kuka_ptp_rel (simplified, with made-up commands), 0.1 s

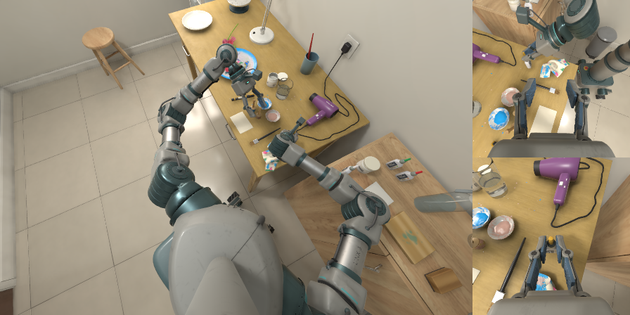R joints 86 2 -95 94 -151 87 93, 563 116 41, 76 5 -65, 7 -100 1, 17. L joints 50 55 -15 102 -69 99 130, 465 271 181, 0 -74 -67, -100 0 0, 56. Torso joints 262. Base. Camera 102 43 738, 26 25 -93, 69 -72 0

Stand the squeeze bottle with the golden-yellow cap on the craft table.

R: PTP_REL {A1 -0.17, A2 0.01, A3 -0.15, A4 -0.06, A5 -0.18, A6 -0.12, A7 0.10}
R: GRIP(11.0)
